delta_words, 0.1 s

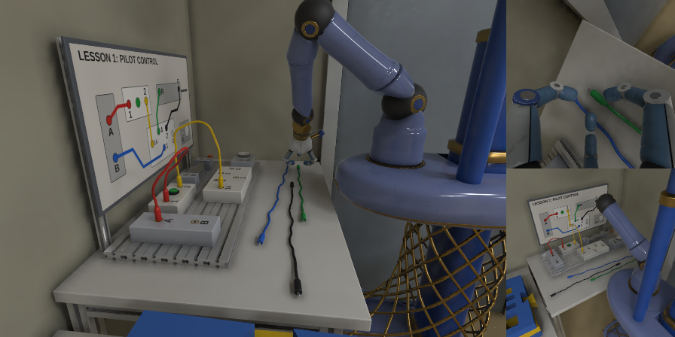R 185 344 1102, 7 83 55, -10 56 -82, 42, tips 0 -29 133, 25 15 133, -25 15 133. Base. Camera 378, 0 32 95, 100 1 0

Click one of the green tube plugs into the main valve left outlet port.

R down 7 close 4t500503500i498498500m503498500 B500500500
